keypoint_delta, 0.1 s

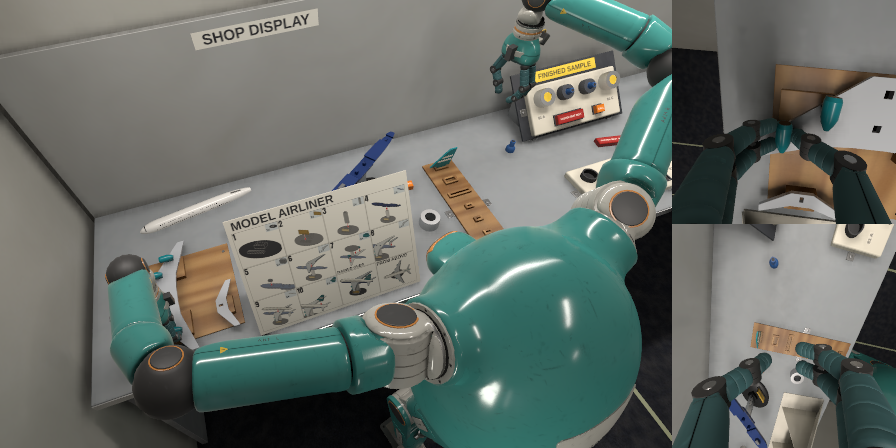R 407 621 875, 1 100 -1, 58 -1 -82, 25, tips 0 -22 146, 12 20 146, -12 20 147. L -408 883 372, 1 100 -6, -36 6 93, 12, tips 0 15 146, 12 -14 146, -12 -14 146. Base. Camera 930, -3 80 60, 100 3 0

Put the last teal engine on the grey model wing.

R500500500498499503503499496t500500500i500500500m500500500 L500500500504500489496501511t500484494i500513495m500512496 B500500500
